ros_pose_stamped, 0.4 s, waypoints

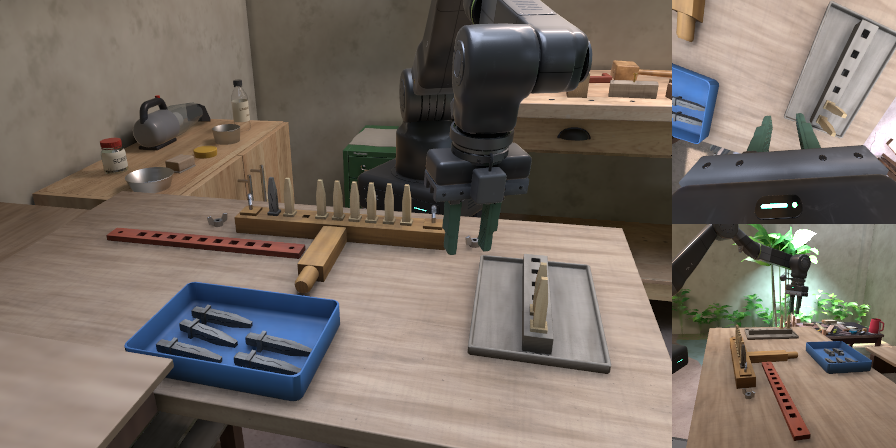R 574 387 145, -7 -9 -99, -77 64 -1, 34. Base. Camera 1161 692 469, -68 -61 -41, -65 76 -4
pose: {position: {x: 0.5741, y: 0.3867, z: 0.1448}, orientation: {x: 0.421, y: -0.905, z: 0.029, w: 0.050}}
gripper: {position: 0.0340}
base: {forward: 0.0000, left: 0.0000, turn_left: 0.000}

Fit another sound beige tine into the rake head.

pose: {position: {x: 0.5034, y: 0.4584, z: 0.1288}, orientation: {x: 0.210, y: -0.978, z: 0.000, w: -0.002}}
